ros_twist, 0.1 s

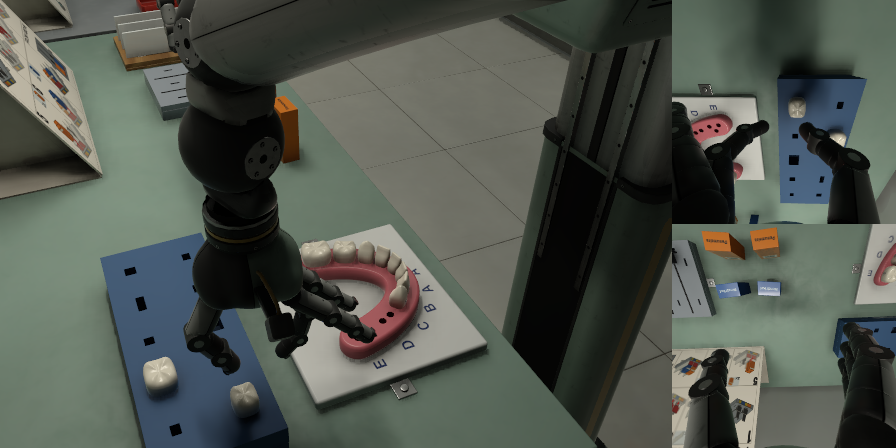R 442 -300 271, 0 0 -100, 0 100 0, 126, tips 0 -75 145, 23 74 147, 0 74 147, -23 74 147. L 512 164 115, -1 -1 -100, 99 -12 -1, 34, tips 0 27 145, 23 -102 130, 0 -25 146, -23 -101 131. Base. Camera 633 580 599, -35 -71 -61, -90 44 0

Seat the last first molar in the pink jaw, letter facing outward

right_twist: {linear: {x: 0.000, y: 0.000, z: 0.000}, angular: {x: 0.00, y: 0.00, z: 0.00}}
right_gripper: {position: 0.126}
right_thumb: {thumb_x: 0.000, thumb_y: 0.000, thumb_z: 0.000}
right_index: {index_x: 0.000, index_y: 0.000, index_z: 0.000}
right_middle: {middle_x: 0.000, middle_y: 0.000, middle_z: 0.000}
right_ring: {ring_x: 0.000, ring_y: 0.000, ring_z: 0.000}
left_twist: {linear: {x: 0.048, y: 0.015, z: -0.070}, angular: {x: 0.01, y: 0.07, z: 0.19}}
left_gripper: {position: 0.034}
left_thumb: {thumb_x: 0.000, thumb_y: 0.000, thumb_z: 0.000}
left_index: {index_x: 0.000, index_y: 0.000, index_z: 0.000}
left_middle: {middle_x: 0.000, middle_y: 0.000, middle_z: 0.000}
left_ring: {ring_x: 0.000, ring_y: 0.000, ring_z: 0.000}
cmd_vel: {linear: {x: 0.000, y: 0.000}, angular: {z: 0.00}}
